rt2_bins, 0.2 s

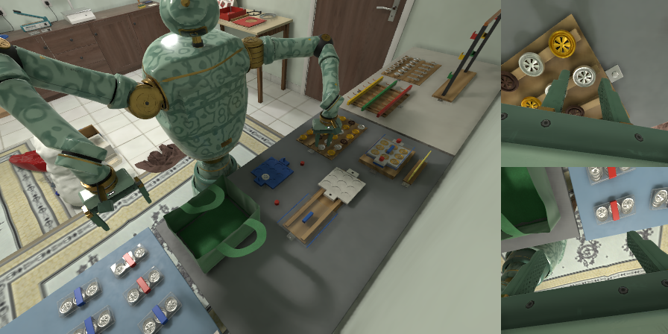R 310 -456 215, 0 0 -100, 0 -100 0, 110. L 429 327 34, 0 0 -100, -70 -71 0, 41. Base. Camera 811 -423 741, -53 44 -73, 68 73 -6

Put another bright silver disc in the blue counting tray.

0 128 128 128 128 128 128 0 128 128 121 128 128 128 161 128 128 128
